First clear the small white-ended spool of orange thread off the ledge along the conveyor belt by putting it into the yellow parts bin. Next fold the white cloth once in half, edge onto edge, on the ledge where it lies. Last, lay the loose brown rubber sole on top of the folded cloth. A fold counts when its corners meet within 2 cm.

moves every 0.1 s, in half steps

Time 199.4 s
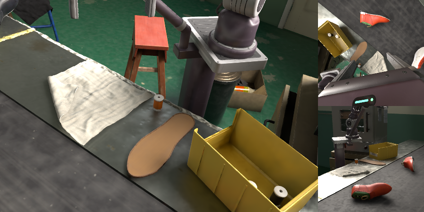C540 R487558371500600500404500471110e538491407

R500500500500500500460
R504512509502504500460
R510532522504510499460
R520556541508518500500
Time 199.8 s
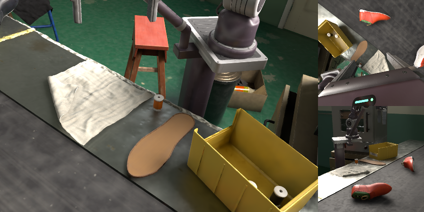C540 R489562374500600502403501475105e539490408

R529576556512526500500
R535588565514532499466
R535594567514532499500
R535592567514532499500
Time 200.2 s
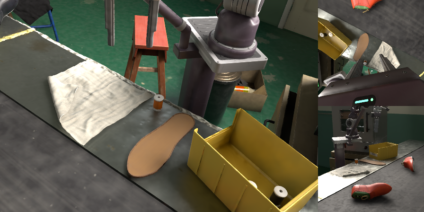C540 R495580386502599510400502496060e542489410

R537592566514532499500
R537592568514532499500
R535592569514532499500
R535592567514530499500
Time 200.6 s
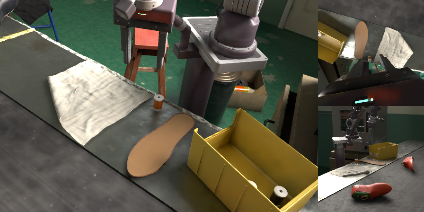C540 R503598400506598519402502518060e542490406

R535592567514530501500
R533592565512526500500
R530594561510520500500
R527598558506512499500
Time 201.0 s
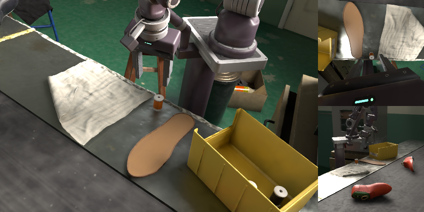C540 R509618413510596526406500534060e535498396

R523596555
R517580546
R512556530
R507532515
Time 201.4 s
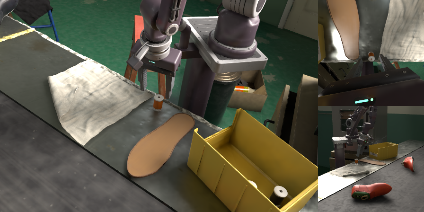C540 R512632420510596526406500535060e521509388

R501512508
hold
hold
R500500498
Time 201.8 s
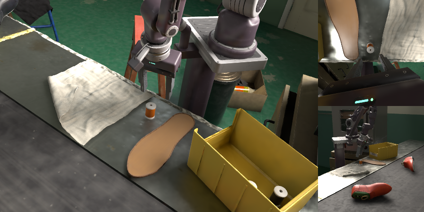C540 R513633421510596526406500535060e520510388

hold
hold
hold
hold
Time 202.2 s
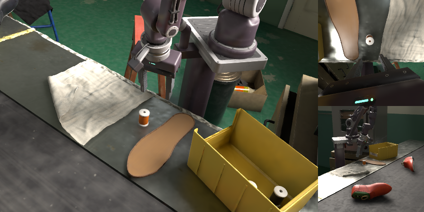C540 R513633421510596526406500535060e520511388

R491502483
R479504463
R466506441
R458508431
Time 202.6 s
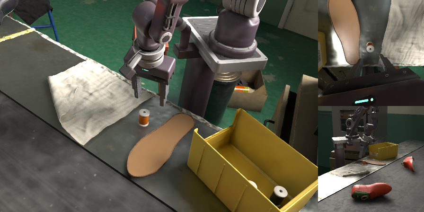C540 R508634413510596526406500535060e521512386

R464506440
R476504460
R488502480
hold
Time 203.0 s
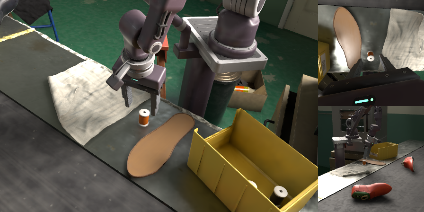C540 R503635406510596526406500535060e522514383

hold
hold
hold
R504520509500500500490
R509538517
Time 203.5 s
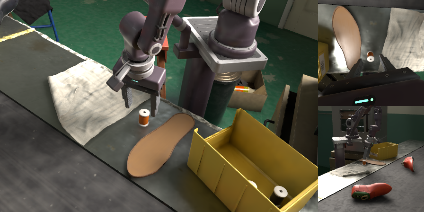C540 R504637407510596526406500535060e521515383

R510548520
R507548517
R507544515
R506536511
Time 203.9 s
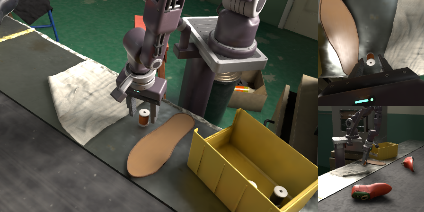C540 R505646410510596526406500535050e515523380

R501520506
hold
hold
R500500500500500502462
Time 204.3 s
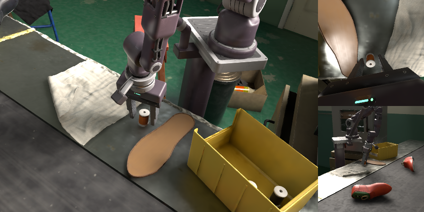C540 R505648410510596526406500535050e514525379

hold
hold
hold
hold
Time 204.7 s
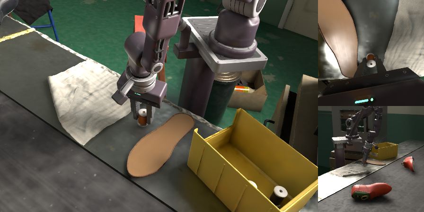C540 R505648410509596526406500535028e514525379

hold
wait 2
R499474494
R497446486500502500500
R502416477500504500500
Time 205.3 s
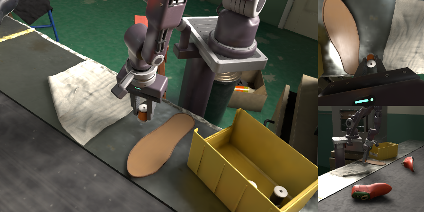C540 R505641409509596526407500536028e517521380

R514402469500508500500
R540402462498518500500
R567414457498528500500
R587430453498534500500
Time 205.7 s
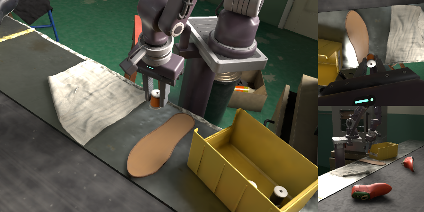C540 R512625402511597523411499546028e533505387

R597438451498536500500
R601450450496534501500
R606462447496532501500
R608476447496530499500
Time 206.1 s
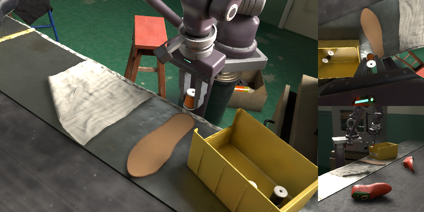C540 R534614391514597518425498567028e551496392

R612488444496528499500
R612498444496526499500
R606502447498524498500
R584504458498520498500
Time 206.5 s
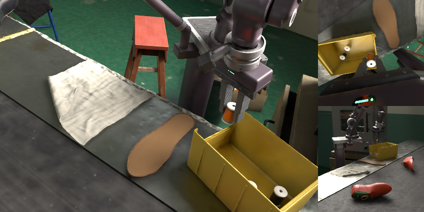C540 R555613380516598514438499578028e564495394

R556502471498514498500
R528502485
hold
hold
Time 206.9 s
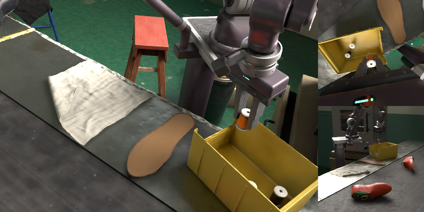C540 R560614377517598512441500581028e568495394

hold
hold
R506520499
R511544496
R515572495
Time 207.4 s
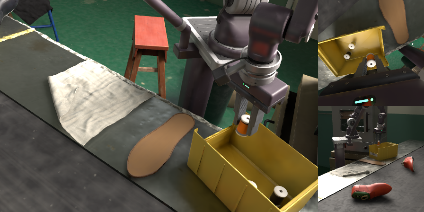C540 R561619377517598512441500581028e568498390

R515592495
R509600496
R504598497
R500576500
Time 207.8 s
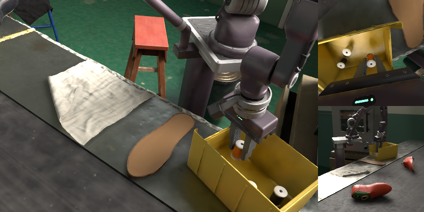C540 R563639376517598513441500581028e564512374

R500554500
R500538500
R500528498500502500516
R500516500
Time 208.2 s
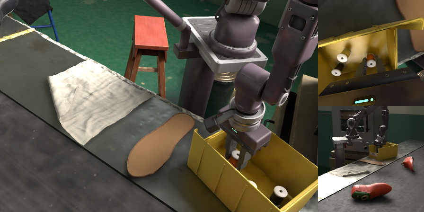C540 R563647376517598512442500581028e559520367

hold
hold
hold
hold
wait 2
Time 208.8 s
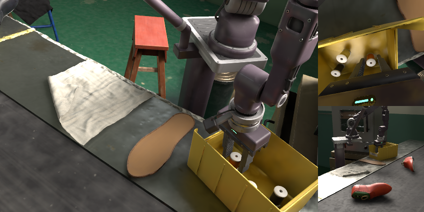C540 R563647376517598512442500581044e558521367

R495476497
R490448492
R486416488
R481396487500498500500
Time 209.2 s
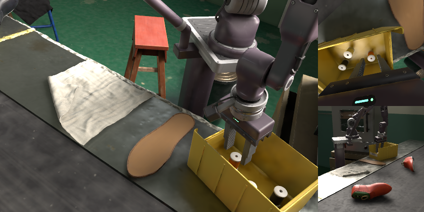C540 R561635375517598512442500581044e562512373

R475386488
R464392491502492502484
R435422502502476502500
R405458514504460501500
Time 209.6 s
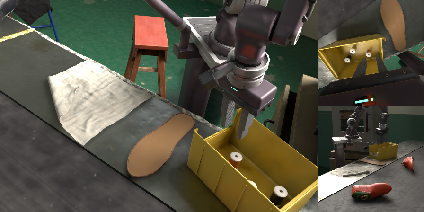C540 R551616374516598514433500575027e565499388

R384486522504450501500
R376498523507446503500
R375504526505444503500
R373506528505444503500
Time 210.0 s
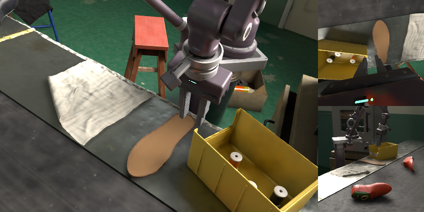C540 R530615378510597521413498550028e553500386

R376508534507444503500
R377510540509444504500
R381512547509442504500
R384514555511442504500
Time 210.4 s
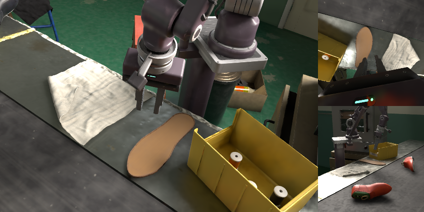C540 R504618387498596528401496509028e541504384

R394518565513444504500
R398520572513446504500
R403524581515446503500
R409524587517446503500
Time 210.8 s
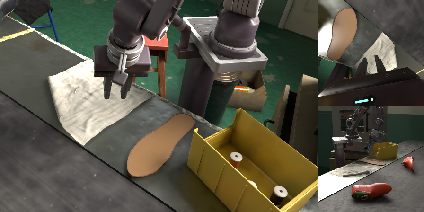C540 R484622402486593534404496473028e531508384

R413526590517448503500
R416526591517450503500
R417532591515456503500
R421538588511464502500
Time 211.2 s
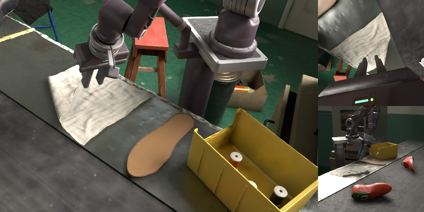C540 R468628420475590537417499444028e521516382

R429544585507478503500
R434548580
R448540561502496502500
R467528541
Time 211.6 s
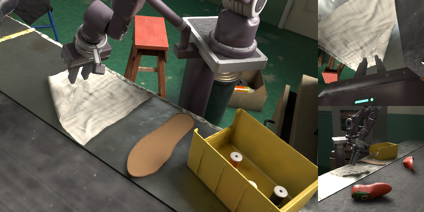C540 R456636433472589537421500438028e508528383

R484516521
R494506509
hold
hold
hold
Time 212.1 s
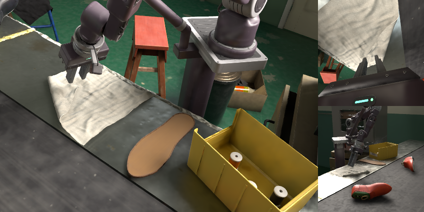C540 R455637435471588537421500438028e505530384

R493514507
R487526517
R482538524
R481542528
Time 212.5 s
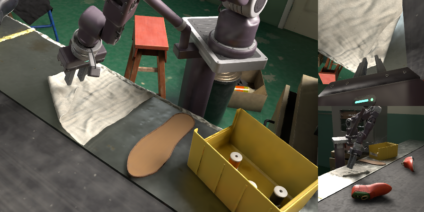C540 R453642438471588537421500438028e502535384

R484538521
R489530516
R492522510
R493516507
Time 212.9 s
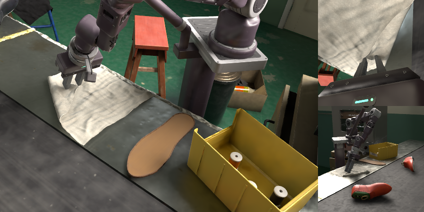C540 R450648442471588537421500438028e497543385

R497510505e499518492
R498504500500500500496e502512491
R498500498e503506495
R497500496500500500490
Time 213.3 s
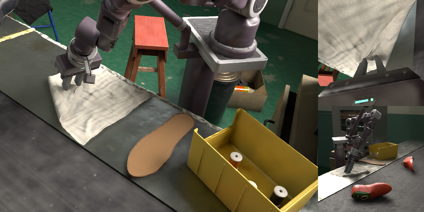C540 R450650442472588537421500438028e497545384

R497500496
R497500496500500502496
R495500497
R495500497500500500496
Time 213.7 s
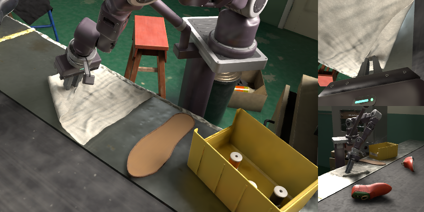C540 R449650441471588537421500438014e498546383

hold
R497500496500500500497
R497500496
R495500497500500500495
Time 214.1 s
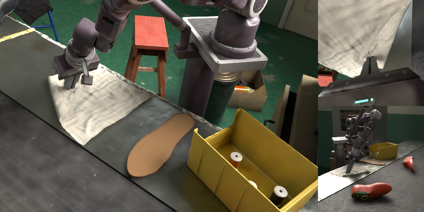C540 R448650441471588537421500438003e497545384

hold
R498500498
hold
hold
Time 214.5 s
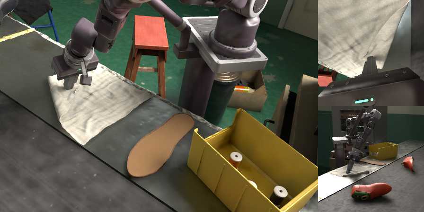C540 R448649440471588537421500438000e497545384

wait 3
R505492503500500500528
R509486506
R512488508
R511496506
